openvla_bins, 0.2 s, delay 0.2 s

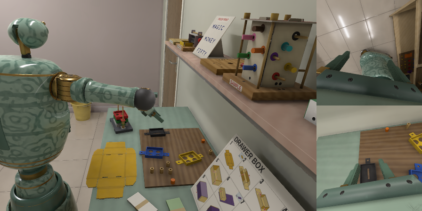R 8 71 1246, 65 59 48, 28 39 -88, 54. L -656 158 1480, -4 92 39, 92 19 -34, 110. Base. Camera 1482, 4 -92 -40

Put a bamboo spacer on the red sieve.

160 142 112 127 135 132 116 128 128 128 128 128 128 255 128 128 128
